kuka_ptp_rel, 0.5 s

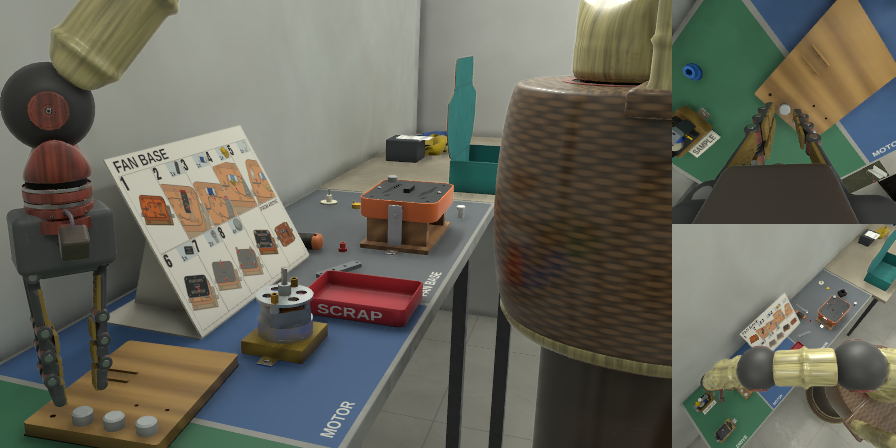R joints -53 59 26 55 0 40 80, 470 579 71, 0 1 -100, -47 -89 -1, 30. Torso joints 413. Base. Camera -88 995 414, 49 -83 -27, -86 -51 0

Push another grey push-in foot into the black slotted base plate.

PTP_REL {A1 -0.10, A2 1.60, A3 0.07, A4 -0.91, A5 0.00, A6 -0.75, A7 0.10}
